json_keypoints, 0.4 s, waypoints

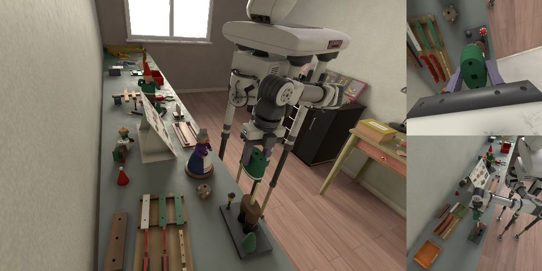R 538 330 331, -1 0 -100, -92 39 1, 50. Base. Camera 985 577 716, -56 -62 -55, -78 62 9
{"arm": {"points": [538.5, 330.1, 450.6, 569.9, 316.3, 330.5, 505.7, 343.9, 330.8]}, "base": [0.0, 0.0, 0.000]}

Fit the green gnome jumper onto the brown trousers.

{"arm": {"points": [560.7, 348.6, 445.2, 590.3, 336.3, 325.1, 530.6, 361.9, 325.3]}, "base": [-0.1, -0.1, 0.000]}
